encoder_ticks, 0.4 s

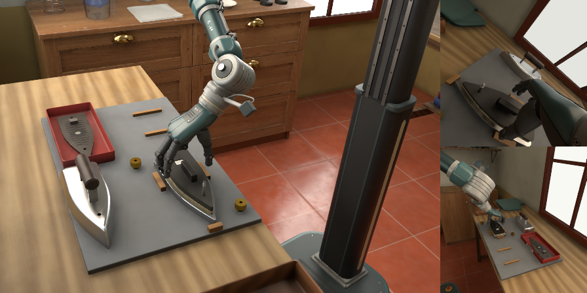R joints 50 32 -100 94 9 -66 102, 496 -66 67, 2 1 -100, 98 -17 2, 87, tips 15 -4 125, 24 98 125, 6 98 125, -10 40 66, -21 39 59. Torso joints 901. Base. Camera 946 622 669, -51 -66 -55, -81 59 5
2622,2416,914,3114,2148,1298,3210,87,15,-4,125,24,98,125,6,98,125,-10,40,66,-21,39,59,901,0,0,2048

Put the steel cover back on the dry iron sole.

2690,2457,931,3216,2204,1236,3178,75,15,3,125,24,89,125,6,90,125,-10,40,66,-21,39,59,901,0,0,2048
